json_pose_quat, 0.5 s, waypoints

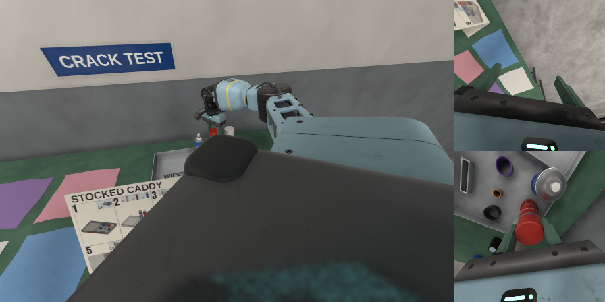R 426 -663 149, 1 0 -100, 99 -17 1, 49. L 524 275 462, 0 0 -100, 0 100 0, 110. Base. Head -63 41. Camera 54 -72 646, 34 -67 -66, -89 -45 0
{"right": {"position": [0.426, -0.663, 0.149], "rotation": [0.004, 0.765, 0.644, 0.001], "gripper": 0.049}, "left": {"position": [0.524, 0.275, 0.462], "rotation": [0.002, 0.000, -1.000, -0.001], "gripper": 0.110}, "base": [0.000, 0.000, 0.000], "head": [-1.099, 0.722]}

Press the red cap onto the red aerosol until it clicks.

{"right": {"position": [0.426, -0.663, 0.155], "rotation": [0.003, 0.763, 0.646, -0.001], "gripper": 0.039}, "left": {"position": [0.525, 0.273, 0.462], "rotation": [0.000, 0.000, -1.000, 0.000]}, "base": [0.000, 0.000, -0.001], "head": [-1.097, 0.723]}
